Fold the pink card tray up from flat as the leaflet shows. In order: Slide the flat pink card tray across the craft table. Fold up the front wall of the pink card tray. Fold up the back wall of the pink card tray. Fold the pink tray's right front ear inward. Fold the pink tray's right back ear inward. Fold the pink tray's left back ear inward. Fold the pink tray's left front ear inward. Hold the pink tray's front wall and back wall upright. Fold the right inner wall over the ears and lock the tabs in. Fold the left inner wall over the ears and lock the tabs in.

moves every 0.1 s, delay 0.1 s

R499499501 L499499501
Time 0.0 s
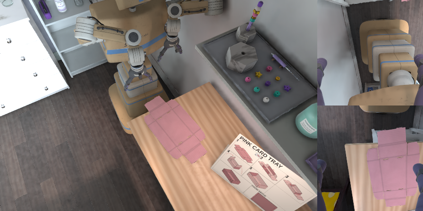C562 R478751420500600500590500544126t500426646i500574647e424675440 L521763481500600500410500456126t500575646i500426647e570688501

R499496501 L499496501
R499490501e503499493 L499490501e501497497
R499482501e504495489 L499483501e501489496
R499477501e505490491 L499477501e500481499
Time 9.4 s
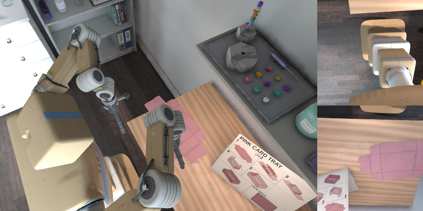C562 R515726328500600500451500587126t500398627i500602629e502656275 L453739368500600500549500413126t500601626i500399630e429665415

R499502499501502499500t500511509i500487508 L502503500501495500500e500499499
R499510500504507499500t500512510i500487509e510504490 L508511502502484499500e499494495
R499516500507511498500t500512509i500487508e514505483 L512517503502475498500e499491492
R499517499508512498500t500506505i500491506e515507482 L514519504503471497500e501490489
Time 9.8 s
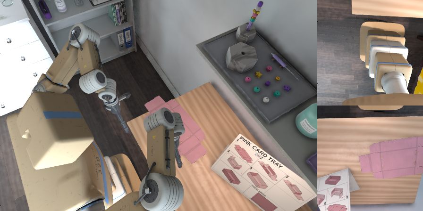C562 R515730329502600505459497591126t500410636i500590637e505657271 L456743369501600502566501425126t500601626i500400630e429662413

R499517499508513499500t500501501i500497502 L515519505503471496500e504494489
R499516499508513500500t500505502i500491504 L515519505502472496500e510503492
R499515499508512500500t500503502i500498501 L514518505502472496500e513509495
R499515498508512500500t500505503i500494503 L513519505502472496500e512506492
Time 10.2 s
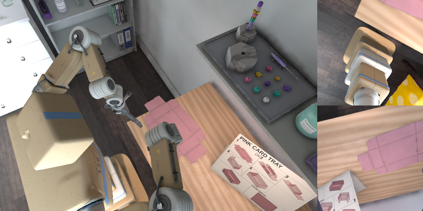C562 R515738329505599515477486596126t500415639i500582641e512662264 L463752372503600507591500460126t500601626i500400630e433663409

R499516497508513500500t500508504i500489505 L514519505502472495500e511506492
R499515497507513500500t500499500i500502499 L514518505502473495500e513510494
R499515497507512501500 L513519505501473495500
R500515496508512501500 L513519505501472494500
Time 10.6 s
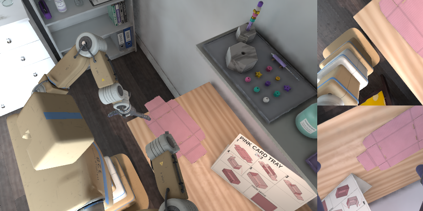C562 R516745328508596525496475597126t500416641i500581642e517668258 L470761374506599511600494501126t500601626i500400630e438667406

R500515495508512501500 L514519505501472494500
R499515494508512501500 L514519505501473494500
R499515494508512502500i500501500 L513519505501473493500
R499516494508513502500 L513518505501473493500
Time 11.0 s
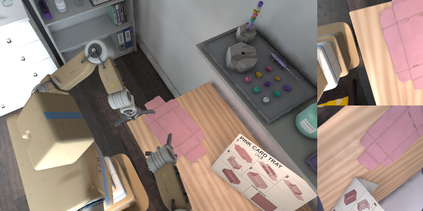C562 R516752326512593535514464592126t500415640i500584640e521675252 L476770377509598516590485541126t500601626i500400630e444674404

R499516493509513502500 L514519505500473493500
R499515492509512503500 L514519506500473492500
R499517491508512503500 L514519506500472492500
R499517491508512503500 L514519506500473492500e509517494
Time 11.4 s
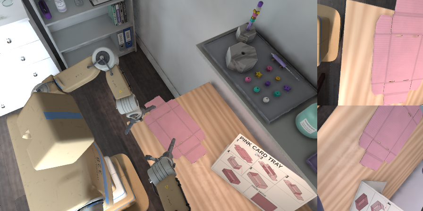C562 R516760323516588544533453582126t500415640i500585640e524682245 L483779379512597520564477574126t500601626i500400630e449683402

R499517491509512504500 L514519505499473491500
R498517490509512504500 L514519505499473491500
R498518490509512504500 L513519505499474491500
R498519490509512504500e501524481 L513519506499474490500
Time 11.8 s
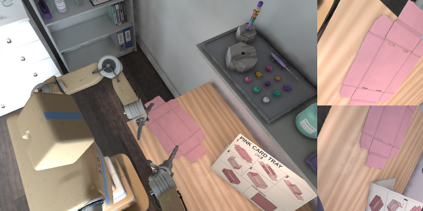C562 R517768319520583552549446568126t500415640i500585640e525692237 L490787381515596524526473593126t500601626i500400630e452691399

R497519489509512504500 L514519506499473490500
R497518489509511505500 L513518506498474490500
R497519489509511505500 L513519506498474490500
R496521488510512505500 L514519506498474489500
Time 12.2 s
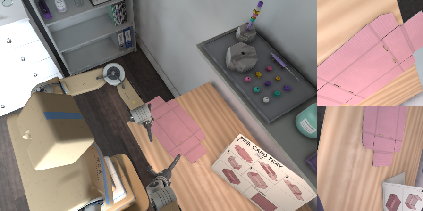C562 R516777314524577559564442550126t500415640i500585640e524705226 L497796384518594528483474595126t500601626i500400630e455701397

R495521488510511506500 L514519506498475489500
R495521488510511506500 L513519506497475489500
R496521488510511506500 L513519506497475488500
R496522487510511506500 L514519506497475488500
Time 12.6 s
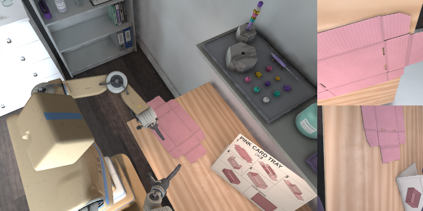C562 R515787309528571565577443529126t500415640i500585640e515719212 L503805387521592532445484582126t500601626i500400630e455711393

R495523487511511506500 L514519505497475488500
R495524487511511506500 L513519506497475488500
R496519489509508504500 L510514504498480490500
R497509495505504502500 L505506503499490494500
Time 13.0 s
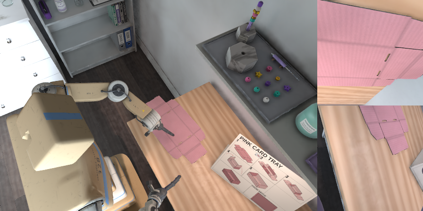C562 R513797303533564569585447509126t500415640i500585640e507728205 L509814389523590536418498557126t500601626i500400630e455721387

R498501500
hold
L498499500
L498499500500500500500
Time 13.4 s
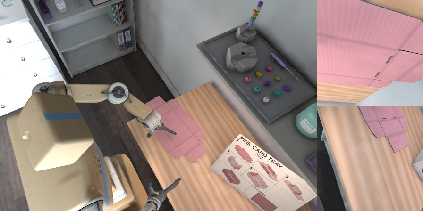C562 R513798303533563570585448507126t500415640i500585640e506729205 L510814389524590536417500555126t500601626i500400630e455721387

hold
R497497500
hold
hold
hold
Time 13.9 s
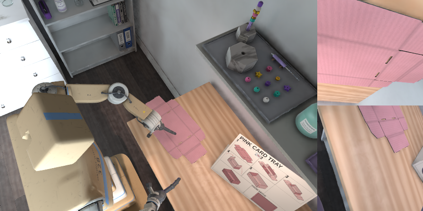C562 R513797303533563570585448507126t500415640i500585640e506729204 L510814389524590537417500555126t500601626i500400630e455721387

L499512500
L499525500
L499525500
L498519500
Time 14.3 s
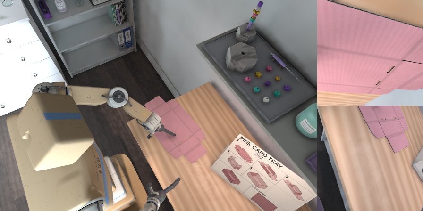C562 R513797303533563570585448507126t500415640i500585640e506729204 L510822389524590537417499555126t500601626i500400630e454728383

L498514500e495515493
L497510499499501500500e496512497
R499499501 L490509492496502504500i500498499e497508500
L483509484492502506500
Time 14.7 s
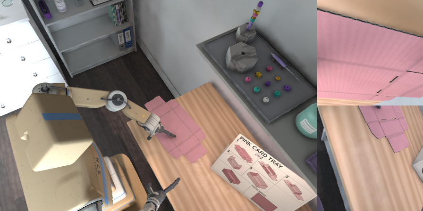C562 R513797303533563570585448507126t500415640i500585640e506729205 L510825388524591535417500556126t500602626i500398629e453731384

L475509475489503508500i500499499
L470508467489504508500
L466507464489505508500i500503502
L466507465489505508500
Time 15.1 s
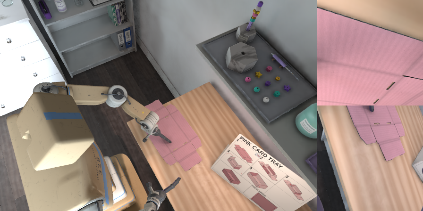C562 R513797303533563570585448507126t500415640i500585640e506729204 L500826377515597520420500560126t500602626i500395627e452730390

L466507467489504508500i500503503
L467507467489504508500i500504503e497504504
L471507472490504509500
L477505477490503508500i500505504
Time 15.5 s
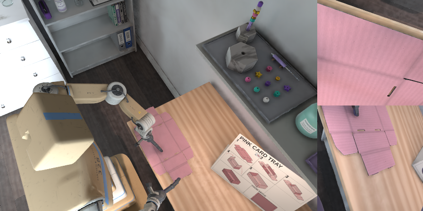C562 R513797303533563570585448507126t500415640i500585640e506729204 L489826365505600506424500565126t500602626i500395626e451730393

L484499485493501505500i500506504
L491490494i500506504
L496479499
L500472507i500501500e504479509
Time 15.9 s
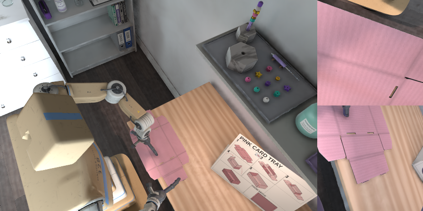C562 R513797303533563570585448507126t500415640i500585640e506729204 L485821361501600500424501565126t500602626i500402631e451728395

L506478539i500496498e499476522
L512488567500500501500i500495497e492480530
L509494552
L502497520
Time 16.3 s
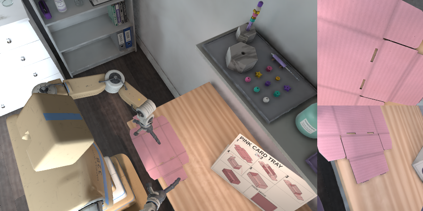C562 R513797304533563570585448507126t500415640i500585640e506729204 L489816381500600499424500565126t500602626i500398629e449720405

hold
hold
hold
hold
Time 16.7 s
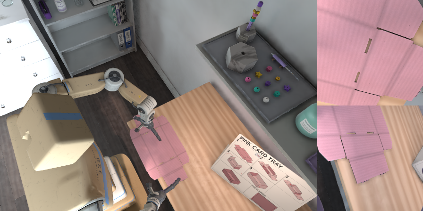C562 R513797303533563570585448507126t500415640i500585640e506729204 L489815381500600500424500565126t500602626i500398629e449720406

L498499501
hold
hold
R492505511502501498500t500498498i500502498 L500510500500502500500
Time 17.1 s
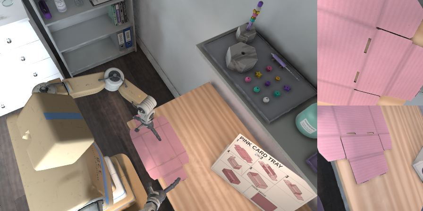C562 R513797303533563570585448507126t500415640i500585640e506729204 L489815381500600500424500565126t500602626i500398629e449720406

R485512521503503496500e501536526 L502521499500504500500
R482515524502504495500 L501523499500503499500
R482515524502504495500 L500519500
R481516524502504496500i500501500 L498514500
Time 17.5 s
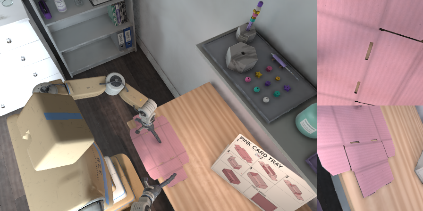C562 R507803313540558571582443502126t500413638i500586639e504746216 L490825381500600500427500568126t500602626i500398629e449726402

R481515524502504496500 L498509500
R482515525503504496500 L498507499500499500500
R484516524503504495500 L497507498500498501500
R489519521503505494500e476527529 L497507498500497501500i500503502
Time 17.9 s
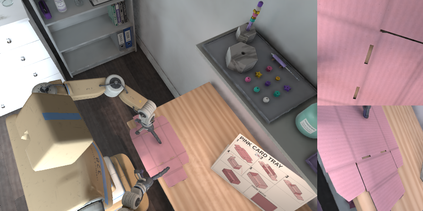C562 R500811323547553571578438495126t500413638i500587639e494762229 L490826381500600500427500568126t500602626i500396627e449727401

R496519517504506493500 L496507497500496500500
R505513514
R511506512501501498500 Li500503502
R509496509 L496508498502496502500
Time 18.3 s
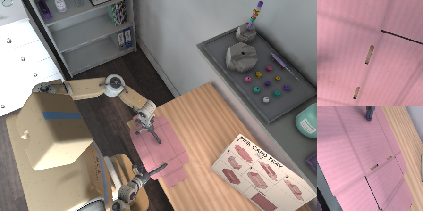C562 R502817330554547570573433488126t500413638i500587639e489767237 L490826381501600500426501568126t500602626i500397628e449727401

R503488504 L496509498503496503500
R502482503499499502500
R504480505498498503500 Lt500499501i500504503
R507480509497496505500e525483499
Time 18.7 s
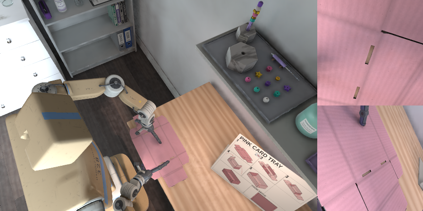C562 R503811332552549570575434491126t500411637i500587639e493765237 L490826381501600501426500567126t500602626i500397628e449727401

R510481512496494508500
R513481516495492510500t500503502 Lt500498501
R515483518495491511500t500505503e544457501
R518488518494491512500t500506504e539457508 Li500505503
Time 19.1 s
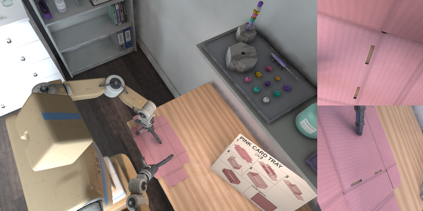C562 R508804338537560571582444505126t500409636i500587639e509752236 L490826381501600501426500567126t500602626i500397628e449727401

R519493518493492513500t500506504e529464514
R519498518492492513500t500506504 Li500505504
R519501519492491514500t500507504 Lt500498501
R519504519492491514500
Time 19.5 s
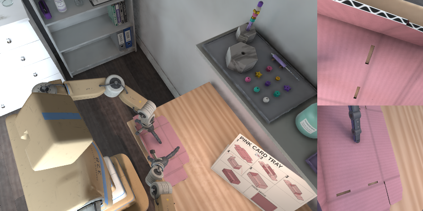C562 R515804345515572568589460522126t500410636i500587639e518740244 L490826381501600501426500567126t500602626i500396627e449727401

R517506519492491513500t500508505
R515508519492491513500t500508505 Li500506505
R513510518492492513500t500509505 Li500507505
R510511516492492513500t500509505
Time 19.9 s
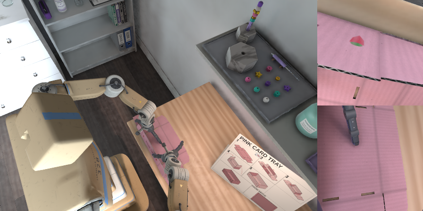C562 R521809352491580559590481539126t500411637i500587639e520735259 L490826381501600501425500566126t500601626i500396627e449727400

R506510514493492512500t500509505
R504500509496495507500t500509505 Li500508505
R502488504498498503500
R499482498497498504500t500508504 Lt500499501i500508505
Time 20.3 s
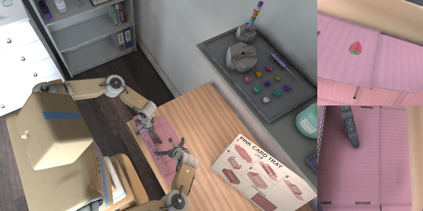C562 R522810355475582552587495549126t500414639i500587639e519731272 L490826381501600501425500566126t500601626i500397628e449727401

R495481495497497505500
R495487496498498504500t500504501 Li500507505
Rt500498499 L494509499503498504500i500507505
Rt500494497
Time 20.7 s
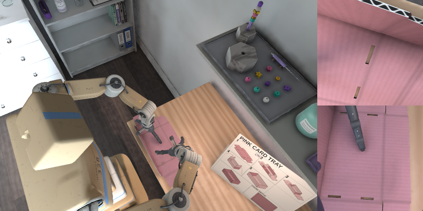C562 R521805354469582549586501551126t500418641i500587639e520727273 L490826381501600501425500566126t500602626i500397628e449727401

Rt500494497
Rt500496498
hold
Rt500499499 Lt500498502
R500499499 Li500508506
Lt500497502
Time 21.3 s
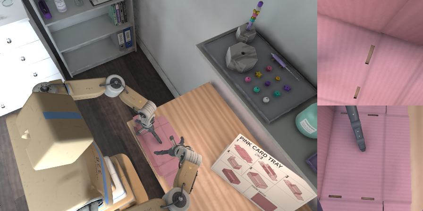C562 R521805354469582549586501551126t500413638i500587639e520727273 L490826381501600501425500566126t500602626i500397628e449727401

R499499499
hold
hold
R500498498499498501500t500509506i500488507 L488508495501498503500i500509506
R500497497498497503500t500511507i500487508 L481506491499498502500
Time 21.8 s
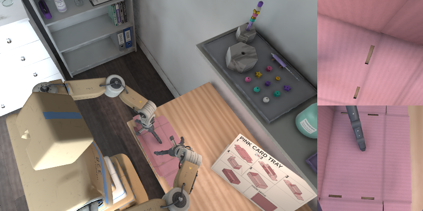C562 R521805354469582549586502551126t500413638i500587639e519727274 L490826381501600501425500566126t500602626i500397628e449727402

R499495497497497504500t500511507i500487507 L473506486499498502500
R499494497497497504500t500509503i500488503 L468506483t500497502
R498495496497497503500t500507502i500488501 L467506482500498501500
R498495497498497503500t500506500i500489500 L468507483
